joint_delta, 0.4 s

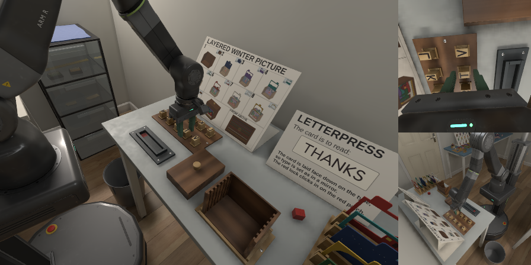R joints -2 49 96 0 35 84, 519 -51 813, 0 0 -100, -99 -13 0, 41. Torso joints 459. Base. Camera 225 -503 1286, 46 59 -66, 82 -57 6

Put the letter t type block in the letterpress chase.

R500500499500501500460 B500500500
